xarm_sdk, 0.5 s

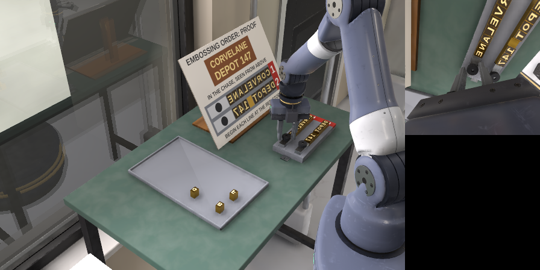R 309 -347 48, 0 0 -100, -95 -32 0, 31. Base. Camera 212 780 874, 25 -76 -60, -95 -30 -2
arm.set_servo_cartesian([308.8, -346.8, 47.5, 180.0, 0.1, -71.6])
arm.set_gripper_position(240)
base.move(0.0, 0.0, 0.0)

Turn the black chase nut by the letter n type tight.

arm.set_servo_cartesian([309.0, -347.0, 47.8, 180.0, -0.2, -65.5])
base.move(-0.1, 0.0, 0.0)
